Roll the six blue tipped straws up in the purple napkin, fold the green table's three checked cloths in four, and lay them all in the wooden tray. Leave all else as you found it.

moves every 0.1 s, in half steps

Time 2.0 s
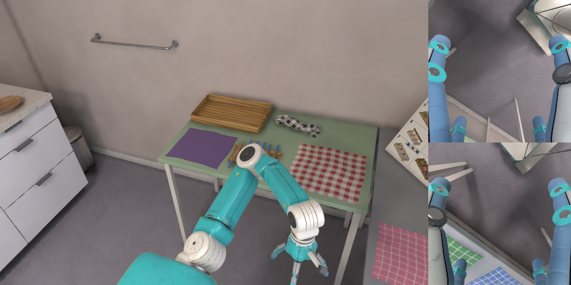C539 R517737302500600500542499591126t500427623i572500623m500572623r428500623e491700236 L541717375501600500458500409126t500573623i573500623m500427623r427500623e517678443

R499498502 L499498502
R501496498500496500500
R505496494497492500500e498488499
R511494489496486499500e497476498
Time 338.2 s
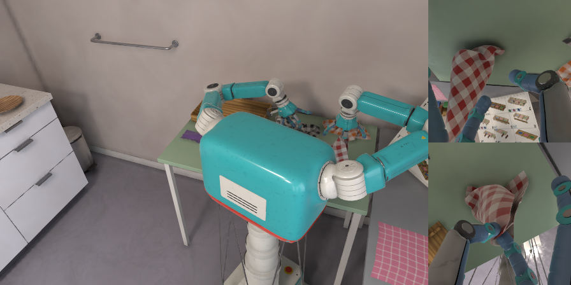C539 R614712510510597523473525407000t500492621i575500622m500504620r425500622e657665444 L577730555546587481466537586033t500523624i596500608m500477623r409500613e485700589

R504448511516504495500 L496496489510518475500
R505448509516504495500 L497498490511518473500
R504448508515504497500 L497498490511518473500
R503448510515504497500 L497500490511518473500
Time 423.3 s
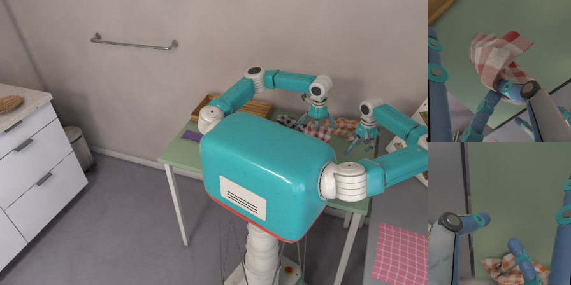C539 R640737520504600508458494590032t500477623i590500614m500523623r404500608e659685446 L594717535506599513529486595000t500506623i584500618m500494621r425500622e532674571

L473484532510500497500
L469488534510500497500e462478523
L469490534508500496500e457466523
L470490535508500496500e460472519
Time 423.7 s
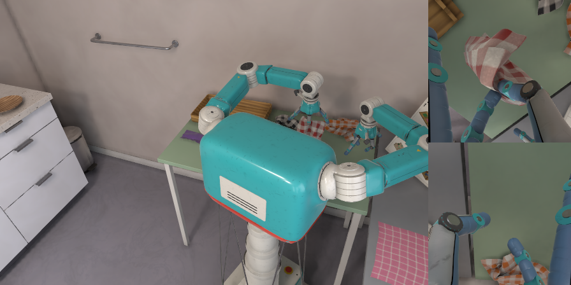C539 R640737520504600508458494591032t500477623i590500614m500523623r404500608e659685446 L587714543509597520528478593000t500506623i584500618m500494621r425500622e524669576

L470490535508500496500
L471492534508500496500
L474490530508500496500
L479492524507500498500
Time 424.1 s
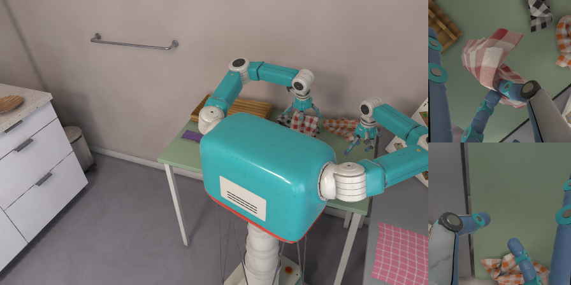C539 R640737520504600508458494591032t500477623i590500614m500523623r404500608e659685446 L581713551513596526527471592000t500506623i584500618m500494621r425500622e516667580

L484494518506500499500
L490496510
hold
hold
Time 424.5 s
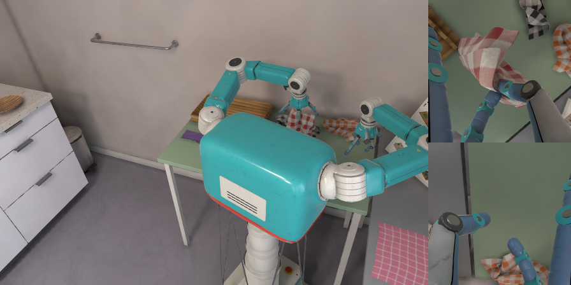C539 R640737520504600508458494591032t500477623i590500614m500523623r404500608e659685446 L579712554513595528527469591000t500506623i584500618m500494621r425500622e514666582

hold
hold
hold
hold
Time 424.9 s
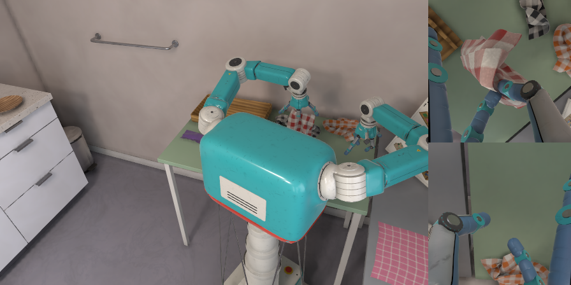C539 R640737520504600508458494591032t500477623i590500614m500523623r404500608e659685446 L579712554513595528527469591000t500506623i584500618m500494621r425500622e514666581

hold
hold
hold
hold
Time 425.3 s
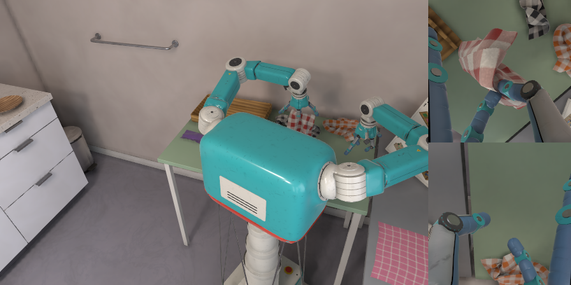C539 R640737520504600508458494591032t500477623i590500614m500523623r404500608e659685446 L579712554513595528527469591000t500506623i584500618m500494621r425500622e514666581

R497496498501500506500
R494494498504500511500
R492494497508500519500
R488494496509498525500
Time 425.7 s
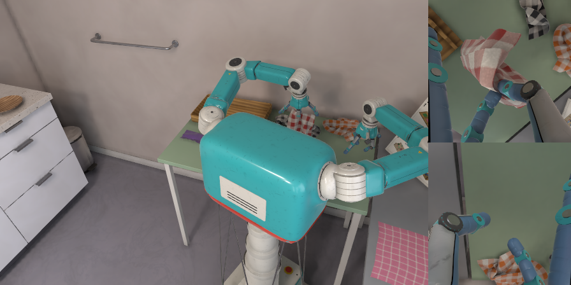C539 R639737520496599511458488590032t500477623i590500614m500523623r404500608e659687444 L579712554513595528527469591000t500506623i584500618m500494621r425500622e514666581

R485494496511498529500
R485494496513498533500
R485494496513498533500
R487494497513500533500
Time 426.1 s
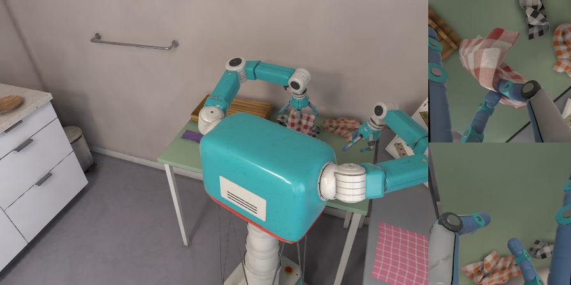C539 R636736520473594520462471588032t500477623i590500614m500523623r404500608e661692437 L579712554513595528527469591000t500506623i584500618m500494621r425500622e514666581

R487494497513500533500
R484494498513498533500
R484494498513498533500
R485494496513498533500
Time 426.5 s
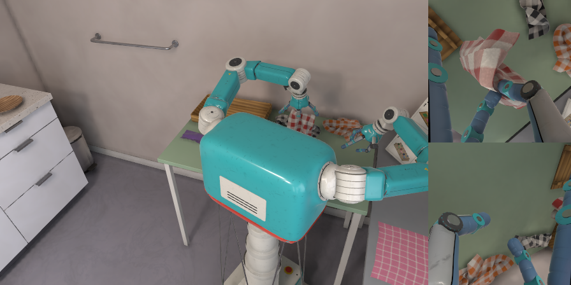C539 R632735520450582528470454583032t500477623i590500614m500523623r404500608e661698432 L579712554513595528527469591000t500506623i584500618m500494621r425500622e514666581

R485494496513498533500
R484496498513498533500
R482496497511498534500
R482496497511498531500e493532487
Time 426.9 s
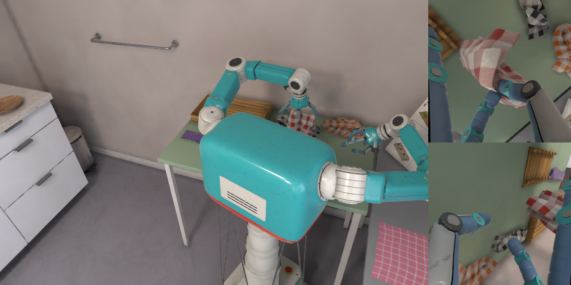C539 R629734520431564534483440578032t500477623i590500614m500523623r404500608e660707429 L579712554513595528527469591000t500506623i584500618m500494621r425500622e514666581

R484496498511500531500
R484494498513500533500
R487496497512498530500
R487496497510498526500
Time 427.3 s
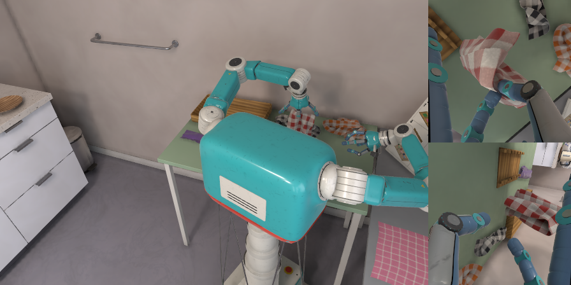C539 R625732519418543539497430572032t500477623i590500614m500523623r404500608e657715427 L579712554513595528527469591000t500506623i584500618m500494621r425500622e514666582

R488496499507500521500
R491496498506500515500
R494496498504500508500
hold
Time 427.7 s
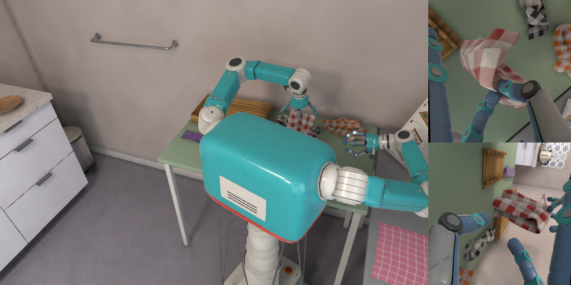C539 R624732519414532540505427568032t500477623i590500614m500523623r404500608e655719426 L579712554513595528527469591000t500506623i584500618m500494621r425500622e514666582

hold
hold
L491496508501496498500
L481496521501492498500
L473496535500486500500
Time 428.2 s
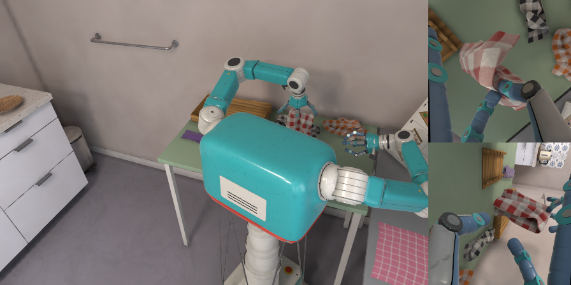C539 R624732519414531540506427568032t500477623i590500614m500523623r404500608e655719426 L578712556513595529525469592000t500506623i584500618m500494621r425500622e511666583

L466496544502482501500
L458494554503478500500
L455494559503476500500
L453494560503476500500
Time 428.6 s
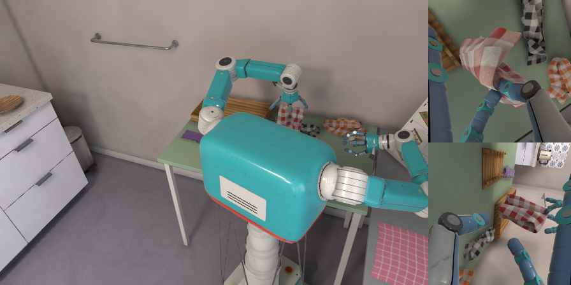C539 R624732519414531540506427568032t500477623i590500614m500523623r404500608e655719426 L569711568508594532509468594000t500506623i584500618m500494621r425500622e502666586

L453494560503476500500
L453494560503474500500
L452494562503474500500
L453494560503476500500
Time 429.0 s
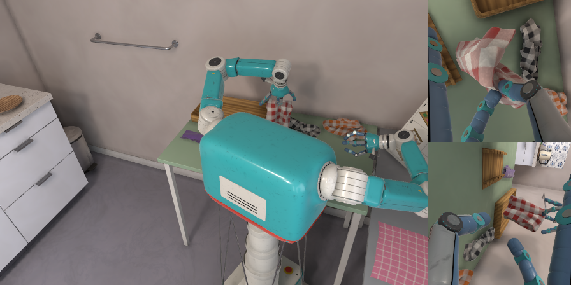C539 R624732519414531540506427568032t500477623i590500614m500523623r404500608e655719426 L559711582502594534491466594000t500506623i584500618m500494621r425500622e490667588

L455494559503476500500
L455494559503476500500e454496500
L453494560503476500500e456494499
L453494560503476500500e461498498
